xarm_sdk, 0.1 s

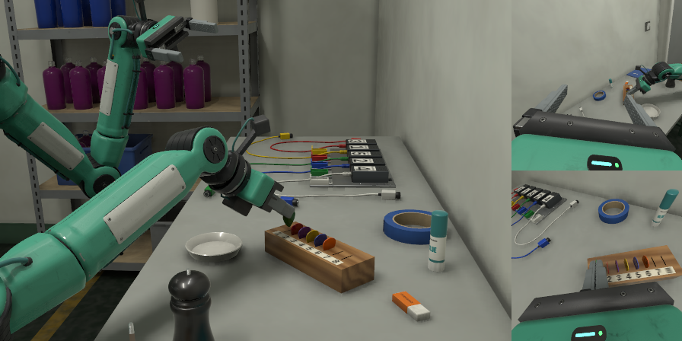R 725 68 81, 59 53 -61, 67 -75 0, 0. L 521 365 344, 86 -51 -9, -49 -75 -44, 110. Camera 781 -824 413, -11 95 -28, 99 11 -3
right.set_servo_cartesian([724.8, 68.3, 80.8, -179.6, -52.1, 41.5])
right.set_gripper_position(4)
left.set_servo_cartesian([521.0, 364.7, 344.4, -101.9, -63.6, -109.9])
left.set_gripper_position(850)

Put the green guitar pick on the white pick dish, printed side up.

right.set_servo_cartesian([718.3, 67.2, 97.8, -173.2, -51.1, 33.4])
right.set_gripper_position(2)
left.set_servo_cartesian([520.7, 364.8, 344.4, -101.8, -63.5, -110.0])
